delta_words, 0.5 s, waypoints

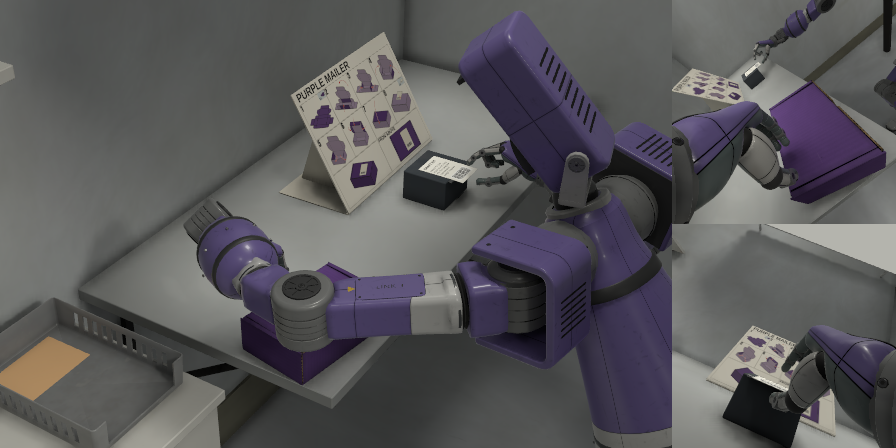R 318 1184 2055, -85 48 21, -43 -86 26, 21, tips 15 22 124, 15 72 125, 6 43 74, -10 40 66. L -130 1138 1535, 2 100 1, -64 2 -77, 36, tips 15 -22 124, 21 -72 125, 4 -73 125, -12 -73 122. Base. Camera 1273, 0 54 84, 100 0 0

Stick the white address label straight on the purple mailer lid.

R left 24 away 14 close 1t500501501i499500500m500500500r500500500 L tipaway 0 open 1t500500500i500500500m500500500r500500500 B500500500
